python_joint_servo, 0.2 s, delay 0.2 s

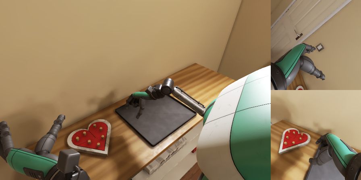R joints -12 37 33 129 51 -72 35, 436 -375 138, 22 39 -90, 91 -41 5, 41, tips 15 8 125, 15 85 125, 7 44 74, -10 40 66, -22 39 60. L joints 44 28 -30 137 1 -67 128, 518 43 439, 61 -79 3, -79 -61 -4, 96, tips 15 12 123, 21 -106 124, 4 -106 125, -13 -107 122, -28 -104 102. Torso joints 239. Base. Camera 211 228 748, 27 -76 -60, -94 -35 3
right.servo_j([-0.212, 0.645, 0.572, 2.245, 0.883, -1.265, 0.619])
right.gripper.move(0.041)
right.move_thumb(0.015, 0.008, 0.125)
right.move_index(0.015, 0.085, 0.125)
right.move_middle(0.007, 0.044, 0.074)
right.move_ring(-0.010, 0.040, 0.066)
right.move_little(-0.022, 0.039, 0.060)
left.servo_j([0.768, 0.493, -0.527, 2.383, 0.018, -1.163, 2.230])
left.gripper.move(0.096)
left.move_thumb(0.015, 0.012, 0.123)
left.move_index(0.021, -0.106, 0.124)
left.move_middle(0.004, -0.106, 0.125)
left.move_ring(-0.013, -0.107, 0.122)
left.move_little(-0.028, -0.104, 0.102)
torso.move(0.239)
base.move(0.000, 0.000, 0.000)

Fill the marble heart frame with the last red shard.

finish()
